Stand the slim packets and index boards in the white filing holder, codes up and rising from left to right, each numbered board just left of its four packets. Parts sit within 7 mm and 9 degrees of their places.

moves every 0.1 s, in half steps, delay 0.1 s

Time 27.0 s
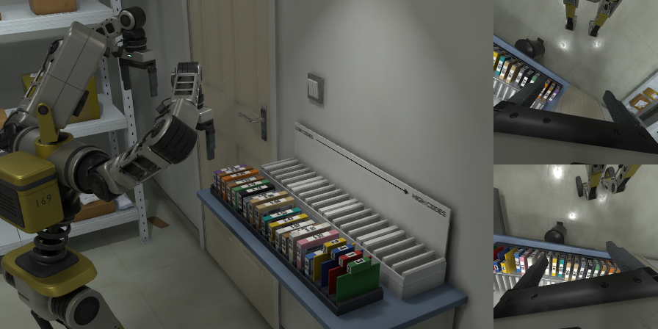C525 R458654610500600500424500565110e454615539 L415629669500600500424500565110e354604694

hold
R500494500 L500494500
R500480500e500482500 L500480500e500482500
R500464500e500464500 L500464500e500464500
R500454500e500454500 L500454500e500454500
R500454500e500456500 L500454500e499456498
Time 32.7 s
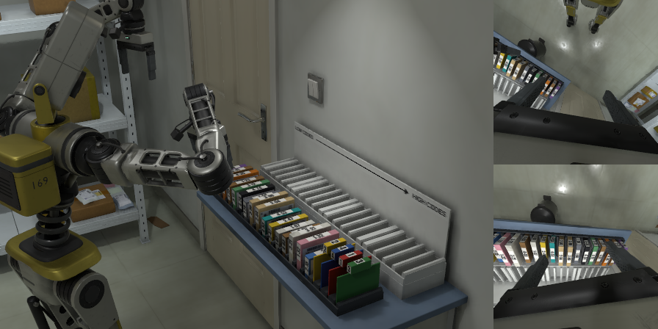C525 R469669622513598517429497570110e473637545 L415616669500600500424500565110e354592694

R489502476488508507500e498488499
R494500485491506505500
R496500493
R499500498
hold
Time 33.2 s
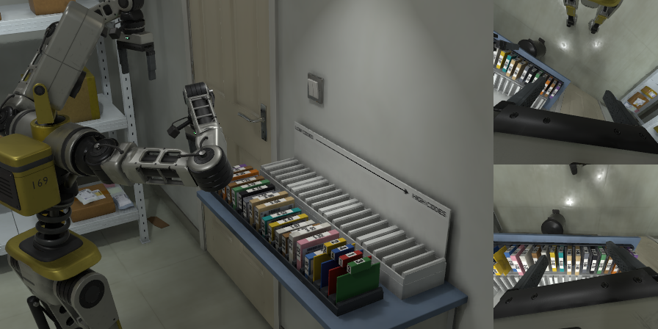C525 R467669618510599509432500574110e473635545 L415616669500600500424500565110e354592694

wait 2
B501500498
B502500491
R500500500 B505500481
B508500470
L502500499 B511500460
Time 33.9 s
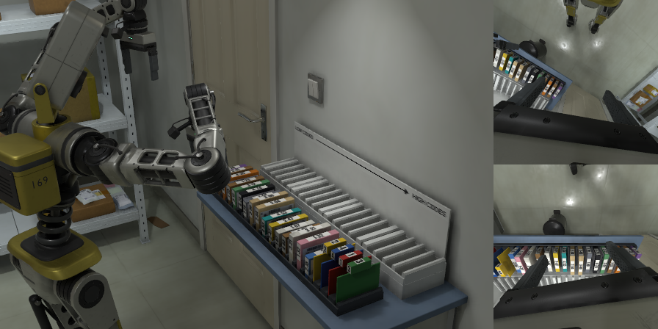C525 R469669614511599509436500577110e471636541 L419616667500600500427500569110e360592696

R502500499 B513499451
R501500498 B516499443
L501500498 B518499435
B519499429
B520498425
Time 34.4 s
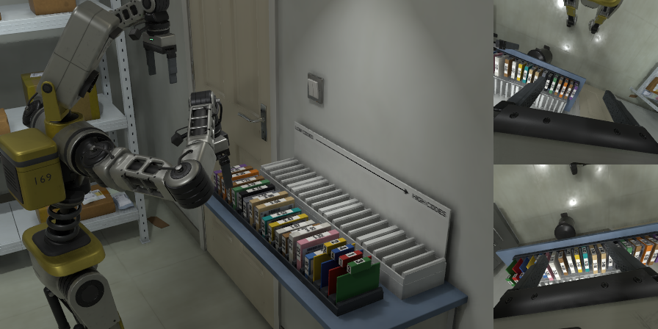C525 R474669597512599507453500588110e463636527 L436616659500600500442500582110e380591699

R499500498 B521498423
B521499421
B521499421
R498500501 B521498422
B520498425
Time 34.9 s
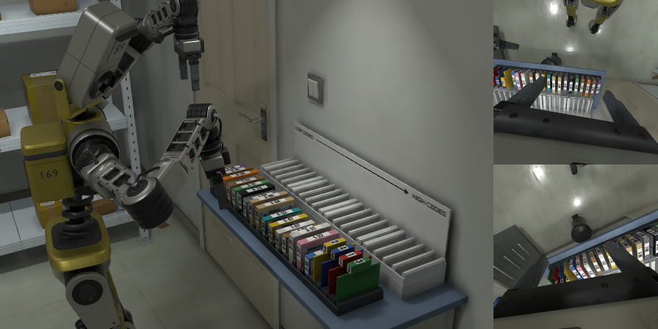C525 R474669571514599503480500598110e443636507 L456616642500600500468500595110e414591695

B518499430
B517499436
B515499443
B513499451
B511500460
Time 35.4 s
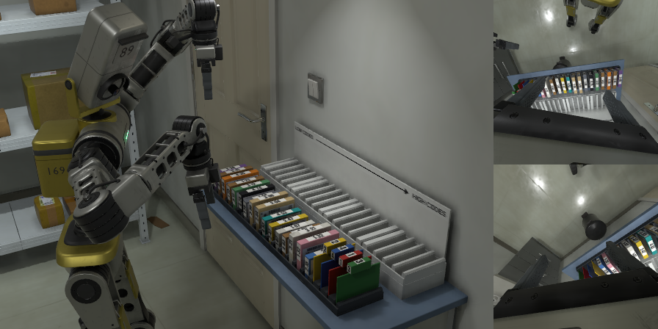C525 R469669549514599500505500600110e423636495 L469616622500600500492500600110e442591684

R501500502 B508500470
B505500480
hold
R500498500 L499500502 B503500503
R501498502 B507500517
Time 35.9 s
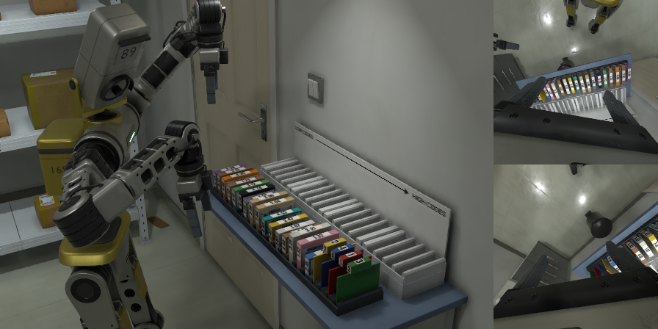C525 R467669543514599499513500599110e415636492 L472616616500600500500500600110e452592679

B512501530
R505502503 B517501543
B522501554
L502500501 B526501563
R502500501 B528502570
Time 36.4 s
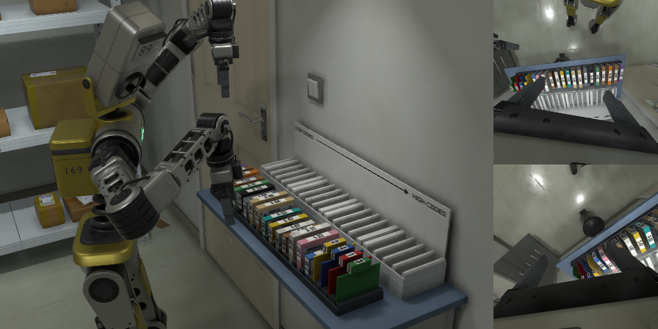C525 R489669559514599501495500600110e447635499 L481616632500600500483500599110e451592690

B529502574
L499500502 B530502574
B529502573
B527502569
B524501562
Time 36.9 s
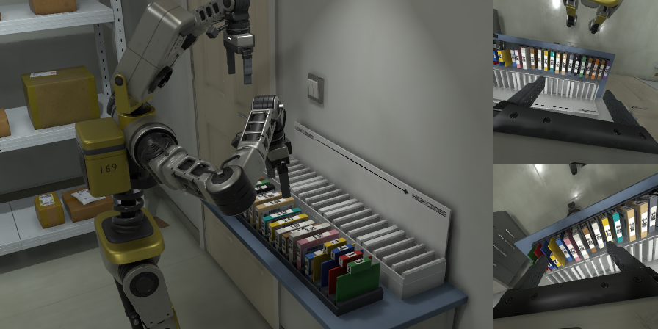C525 R517669592513599504468500595110e493635523 L490616659500600500457500590110e445592707

B521501553
B517501542
B512501529
R498500499 B506500515
R497500495 L499498496
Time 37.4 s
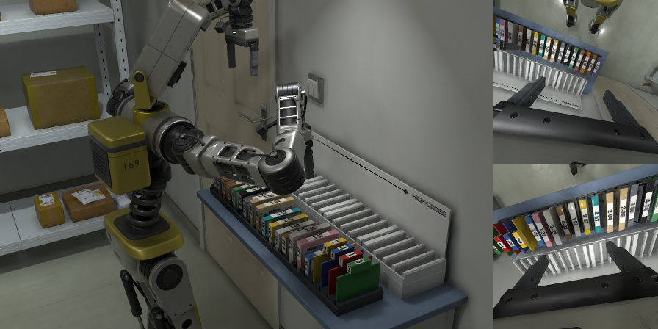C525 R528669611512599506455500589110e514635539 L492616675500600500445500583110e440592715

R498500494
hold
hold
hold
hold
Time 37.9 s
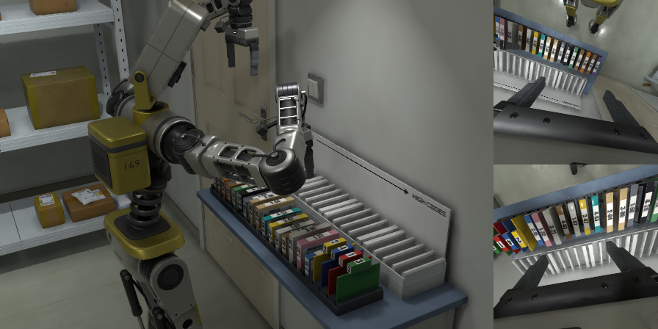C525 R528669610512599506455500590110e513636538 L492616674500600500445500583110e441592715

hold
R500504500500500500486 L493504512e486494510
R500508500500500500473 L485508529e471492522
R498514501 L473512553e460500544
R497522503500500500487 L462518574e453514562
R497530503 L457520588e439514566
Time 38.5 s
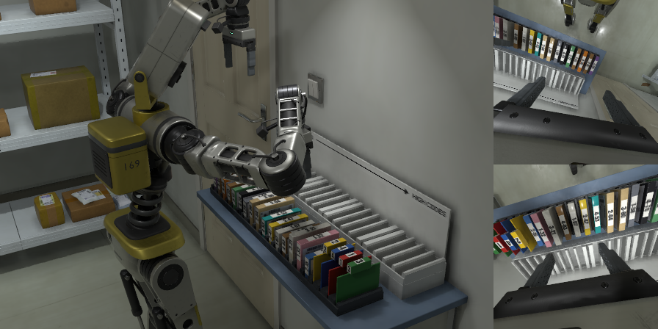C525 R528671610512599506455500590071e513637538 L487618682500600500445500583110e432592724

R499538502500500500486 L456522591e431512560
R498544501 L454520589e433518557
R496548501500498500486 L454522589e434522553
R496548501 L456522591e433524545
R499548502500500500487 L455522589e429520536
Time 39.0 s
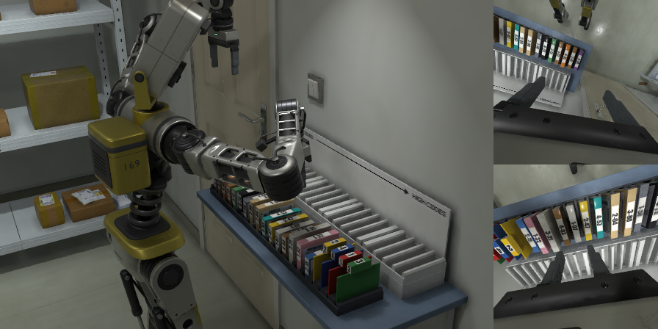C525 R527682611512599506455500589042e512639536 L475624706500600500445500583110e413597739

R498548501 L454522589e430522531
R498548501 L454520589e432520524
R498550501 L454522589e437526521
R500550500 L455522589e444532521
R500546500 L456522591e446528516
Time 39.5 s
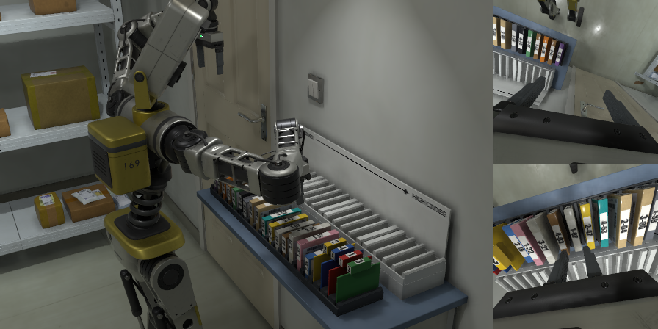C525 R526696611512599506455500589029e511642536 L462630731500600500445501583110e395604746

R500540500499500498500 L456522591e450528513
R498534501 L455520587e458534513
R498528501 L457520580e466534511
R500520500 L469516560
R502512499 L481508538
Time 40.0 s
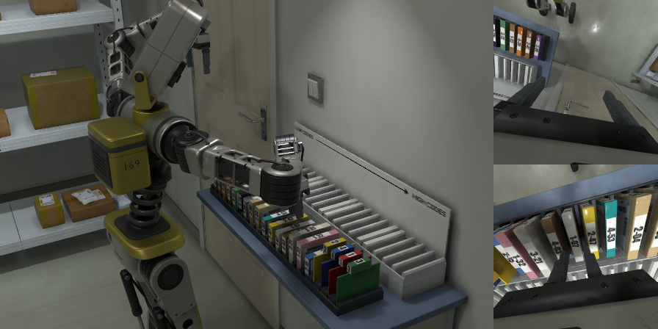C525 R526705611513599506455500589029e512643536 L451635752500600499445501583110e386611748

R502506499 L493504519
hold
L500500500
hold
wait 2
R498506499
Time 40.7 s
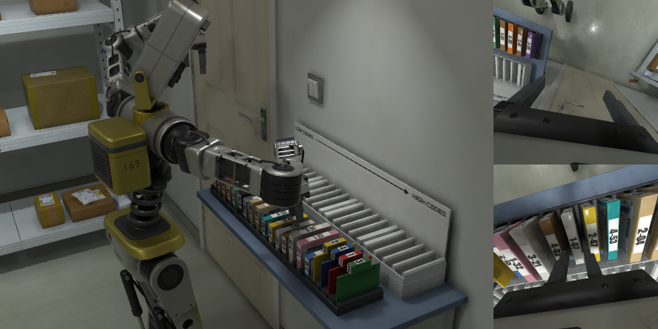C525 R526707611513599506455500589029e512643537 L448637757500600500445500583110e384613749

R498512499
R498526499
R499538498
R500542500
R500540500
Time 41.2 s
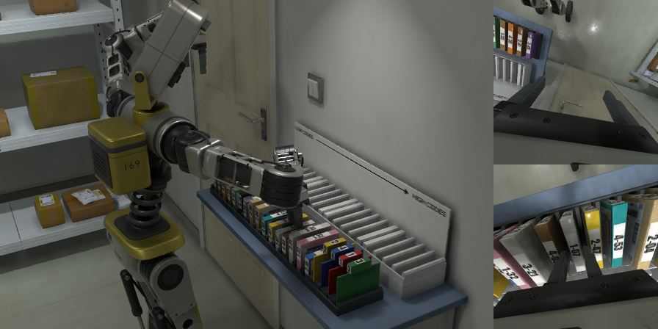C525 R526714611513599506455500589029e513645537 L448637757500600500445500583110e384613749

R500526500
R500510500
R500502500
hold
R500500500500500500471
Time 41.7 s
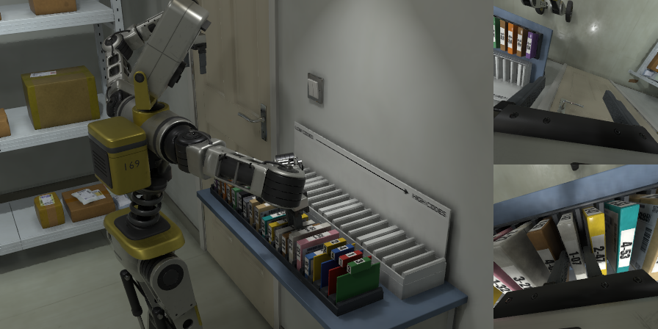C525 R526718611513599506455500589029e513645538 L448637757500600500445500583110e384613749

hold
hold
hold
R500492500
R500480500
R500458500
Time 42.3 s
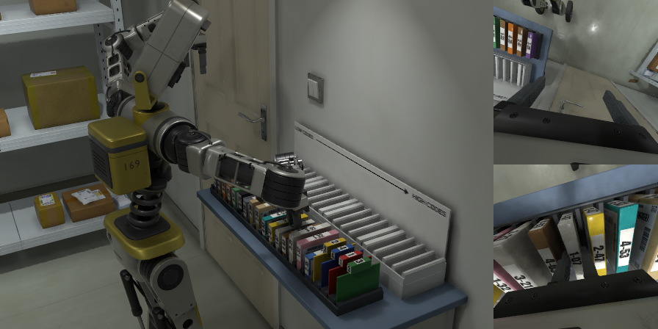C525 R526716611513599506455500589020e513645538 L448637757500600500445500583110e384613749

R500436500
R500424500
R500420500
R500432500
R500452500
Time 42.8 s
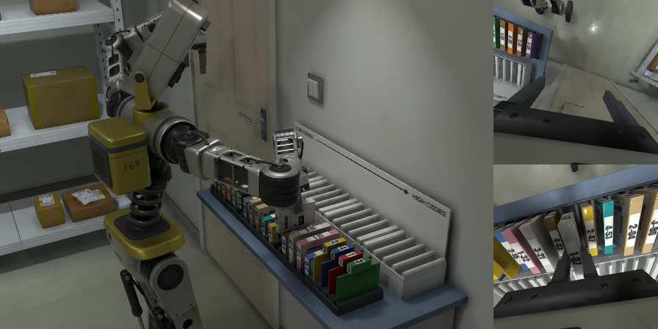C525 R526697611513599506455500589020e511642536 L448637757500600500445500583110e384613749

R500472500
hold
hold
hold
R500496515
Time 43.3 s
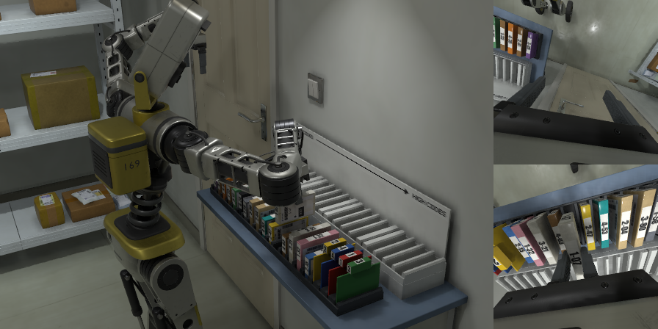C525 R526694611513599506455500589020e511642536 L448637757500600500445500583110e384613749

R501490535
R500482562e550472555
R500476585e561458581
R499472596e561460595
R498472600e553466598
